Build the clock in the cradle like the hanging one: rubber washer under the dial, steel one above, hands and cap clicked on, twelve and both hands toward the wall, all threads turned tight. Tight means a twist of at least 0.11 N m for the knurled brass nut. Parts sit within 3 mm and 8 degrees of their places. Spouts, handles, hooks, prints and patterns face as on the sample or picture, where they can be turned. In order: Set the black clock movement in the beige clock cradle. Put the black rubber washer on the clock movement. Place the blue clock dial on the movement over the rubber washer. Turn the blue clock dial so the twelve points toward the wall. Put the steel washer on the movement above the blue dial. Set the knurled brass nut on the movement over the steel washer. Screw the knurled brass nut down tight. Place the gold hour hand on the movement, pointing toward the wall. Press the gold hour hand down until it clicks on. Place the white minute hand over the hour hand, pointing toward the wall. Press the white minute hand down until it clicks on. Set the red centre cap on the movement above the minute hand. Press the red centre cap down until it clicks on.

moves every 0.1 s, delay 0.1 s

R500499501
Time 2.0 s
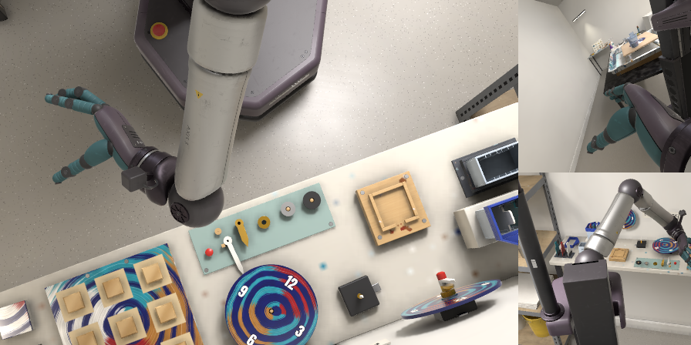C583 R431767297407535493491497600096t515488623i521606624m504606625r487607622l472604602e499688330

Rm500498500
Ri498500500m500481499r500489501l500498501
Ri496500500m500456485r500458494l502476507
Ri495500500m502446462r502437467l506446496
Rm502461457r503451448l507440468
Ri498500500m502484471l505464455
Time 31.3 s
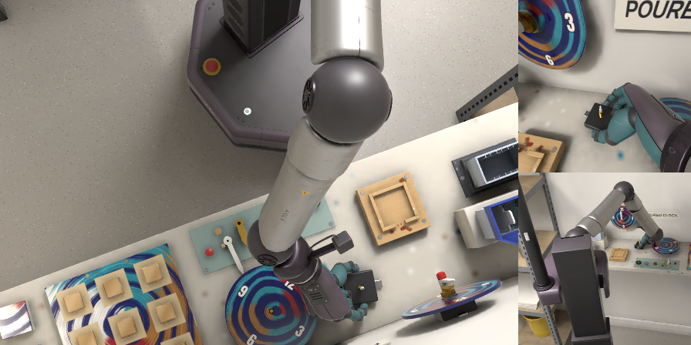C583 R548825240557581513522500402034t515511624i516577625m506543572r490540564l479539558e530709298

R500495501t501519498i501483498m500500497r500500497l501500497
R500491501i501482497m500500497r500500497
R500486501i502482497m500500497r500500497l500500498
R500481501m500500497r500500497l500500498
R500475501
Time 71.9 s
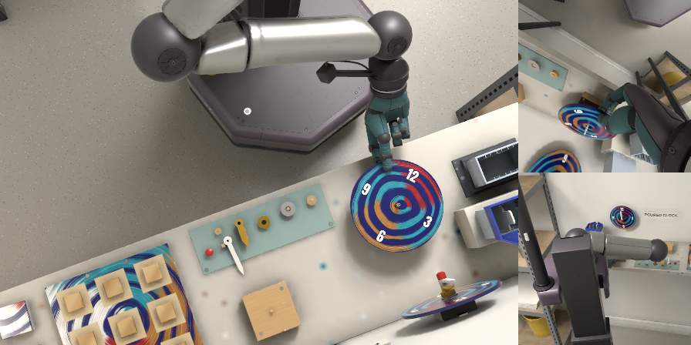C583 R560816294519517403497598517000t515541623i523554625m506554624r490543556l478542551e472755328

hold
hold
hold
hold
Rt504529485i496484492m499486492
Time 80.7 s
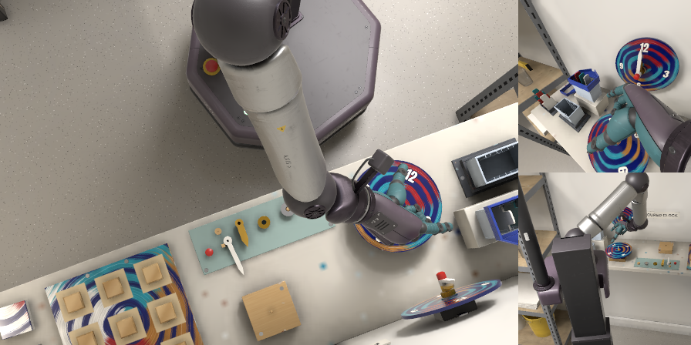C583 R569794276553574541562499422072t515488623i515606624m506544574r490541565l479539560e500683315

R483506496493493509500
R489503498495495506500
R493501500
R497500501
hold
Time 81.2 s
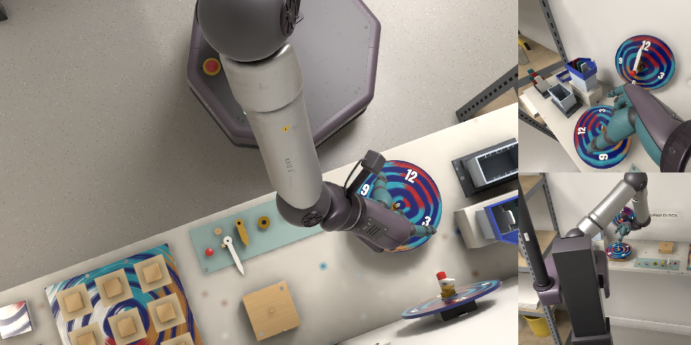C583 R564796275544581540568500426072t515488623i515606624m506544574r490541565l479539560e501682315

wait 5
R500499502
hold
hold
hold
R500504501t500505502i500494502
R500511501
R500522502i500496501
R500531502e495527487
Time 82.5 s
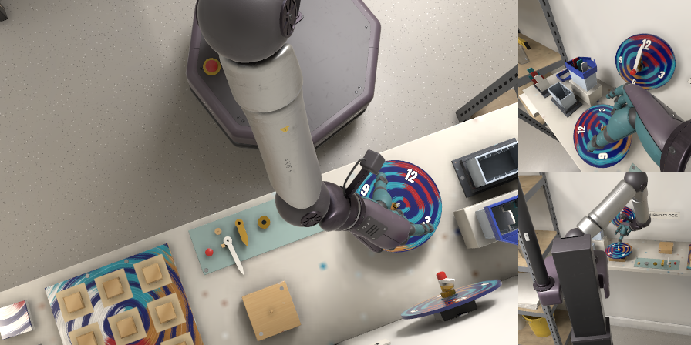C583 R564798275544581540568500426065t515492624i515601625m506544574r490541565l479539560e501684314

R500537502e493532486
R500537501e493533487
R499530501e494527490
R499521501e495519494
R500513502e497512496
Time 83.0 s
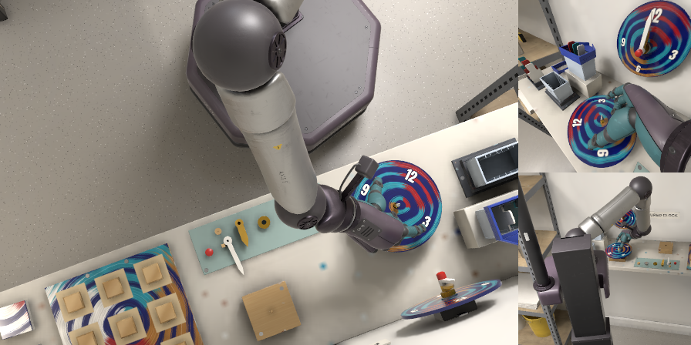C583 R564812275544581540568500426064t515493625i515600625m506544574r490541565l479539560e499696309

R500509501e499509497
R500505501e500505498
Re500503499
hold
hold
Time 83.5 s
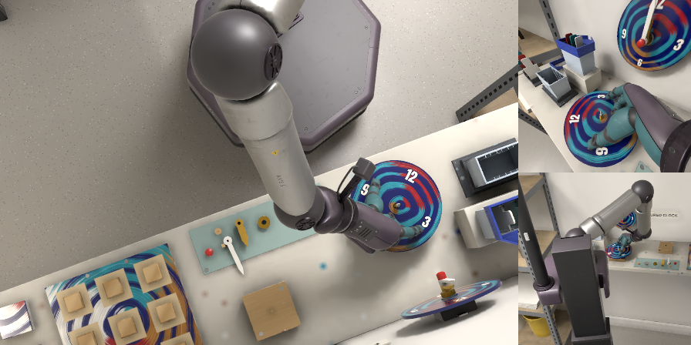C583 R564815275544581540568500426064t516493625i515600625m506544574r490541565l479539560e498698309

Rt498501500e507498498
Re515495496
Re527491493
Re534490492
Rt497501499i499499500e538491492
hold
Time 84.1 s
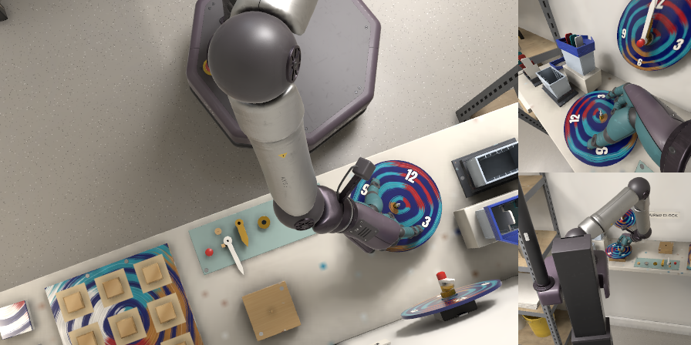C583 R564815275544581540567500426064t516493624i516601625m506544574r490541565l479539560e508695306

hold
Rt497502500
hold
Rt497503501
Ri499498501
Ri499497501
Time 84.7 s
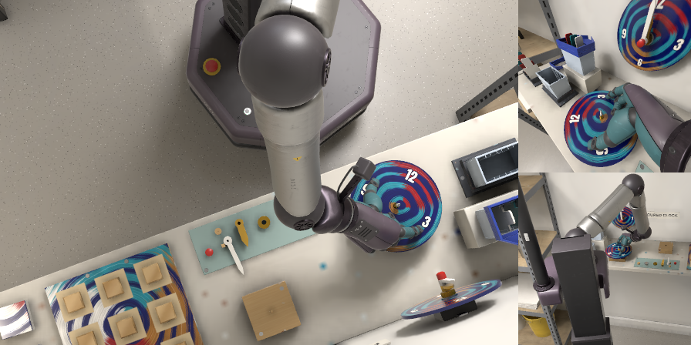C583 R564815275544581540567500426065t516492624i515601625m506544574r490541565l479539560e511694306

R500501502500502500500t496503501i498496501
R500501502500508501500
R499501503500515500500
R498501503499523500500
R498501504499529500500i499498500
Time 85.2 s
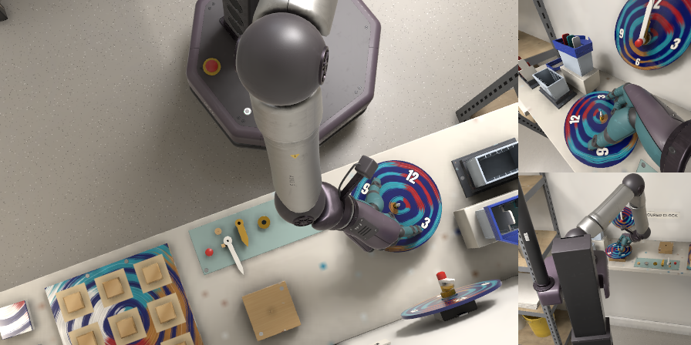C583 R564814275547581536560500420064t515492624i515599626m506544574r490541565l479539560e508693307

R498501505500532500500t497504501e464501512
R498501507501532500500t497505501e476501509
R499501507501532500500t498505501i499500500e497497502
R499502507501533500500i500499500
R499502506500534501500
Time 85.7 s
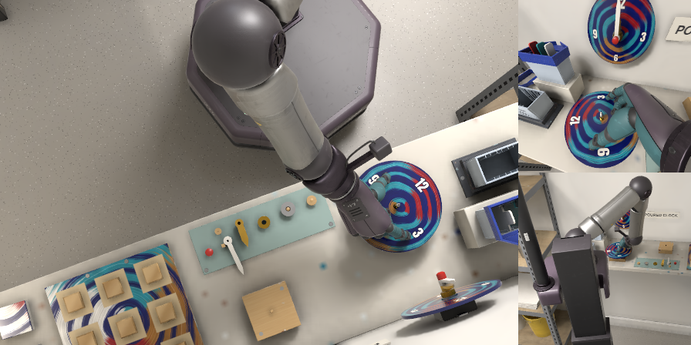C583 R564814275558580513522500402062t513494625i514599625m506544574r490541565l479539560e501692310

R499502506500534501500t500503500
R499502506500533502500i500498501
R499502505500533501500t500502500i500497501
R499502505500533501500t500502500
R500502505500534501500t500501500
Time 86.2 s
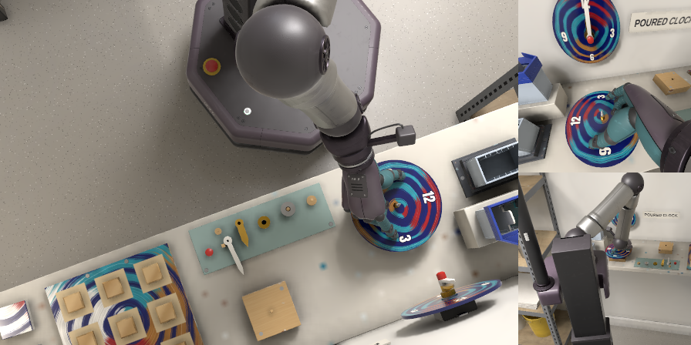C583 R564814276558580487477501403062t514494624i515598626m506544574r490541565l479539560e515691306

R501501506500534501500
R501501506500534501500
R502501506500533501500
R502501505500533501500
R502501505500533501500
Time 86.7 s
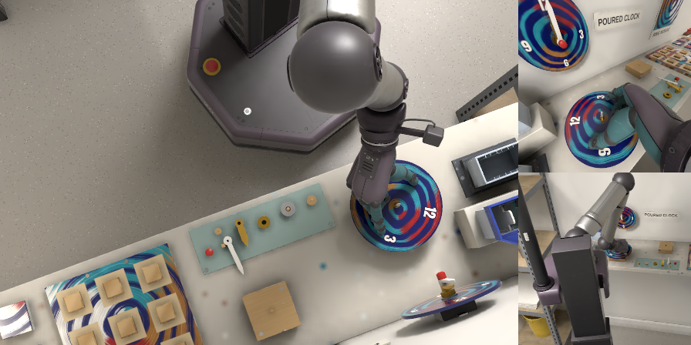C583 R564814276546581462436500423062t515494624i515598626m506544574r490541565l479539560e529694303

R503501505500534500500t499501501e523515494
R503501505500534500500
R503501505500533500500
R503501504500533500500
R504501503501533500500i499499500
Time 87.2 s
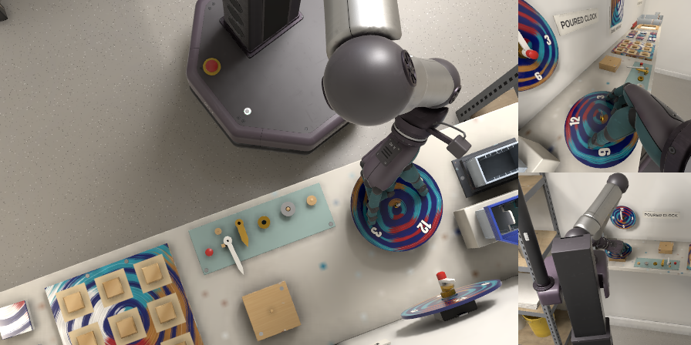C583 R564814276524580446409500459061t516495625i516597626m506544574r490541565l479539560e537700301

R504501503501533500500t498500499
R504501503501533500500t498499499
R504501503500534500500
R504501502500531500500e507520496
R503501502500524500500
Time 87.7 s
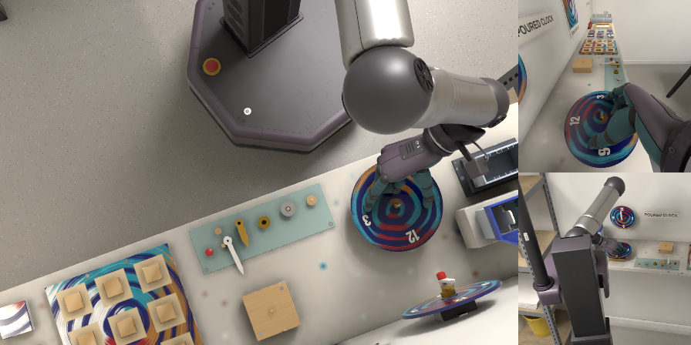C583 R564814277498581441400500503062t516494624i516598626m506544574r490541565l479539560e542706299

R502501502501517500500i498498501
R501501501501511500500t497499500
R501501501500507500500
R501501501500504500500
Ri498500500
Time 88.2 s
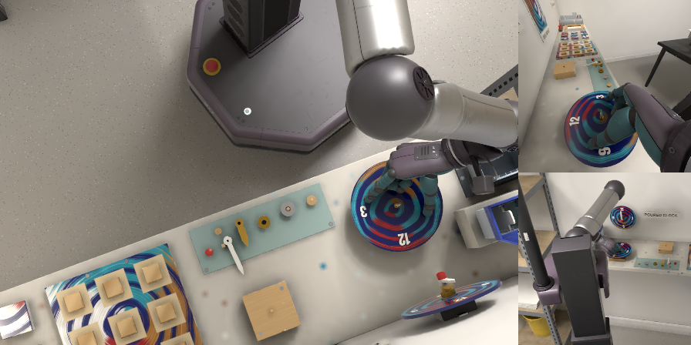C583 R565814277486581443403500524062t515493624i515597626m506544574r490541565l479539560e542709299

hold
R500501501500501500500i498501499
Rt499508502i500496501m500500499l500500499
Rt500520503i501485503m500500497r500500498l500500498
Rt501532502i502473502r500500497l501500497
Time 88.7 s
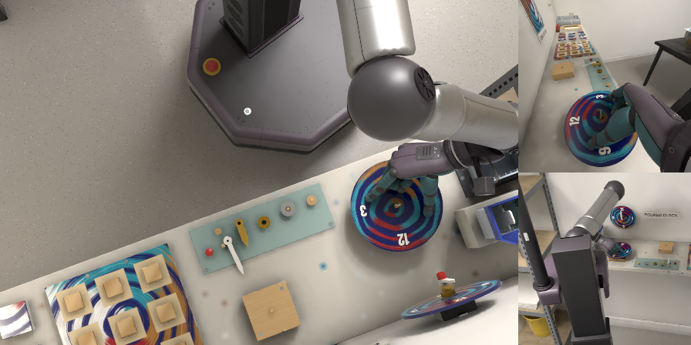C583 R565814277485581443403500525057t516497626i515594627m506544573r490541565l479539559e543709299

Rt501540499i502464499m500500497r500500497
Rt499529497i501473498m500500497r500500497l501501497
Rt498508499i500491499m500500497r500500497
Rt497487501i498511501m500500497r500500497l500500498
Rt497476502i498520501m500500497r500500497l500500498
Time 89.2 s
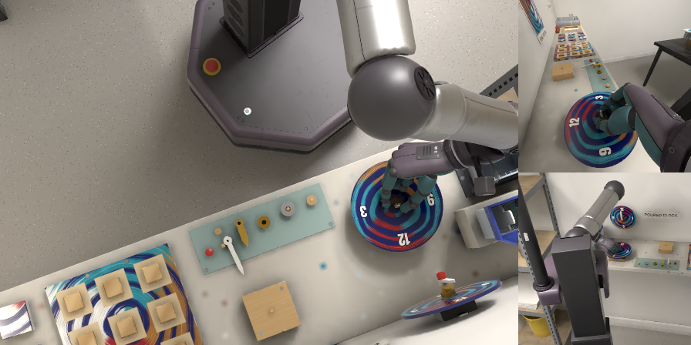C583 R565814277484581443403499526010t518529626i517565628m506544568r490541560l479540555e543709299

R500503501501496499500t497475501i498524500m500500497l500500498
R498503501501492499500t497480499i498521499m500500497r500501498l500501498
R498503501501490499500m500501498
R498503501500490499500t496502500i499498500r499502500l500501500
R498502501500492500500t497512500i500487500r499501500l500501500
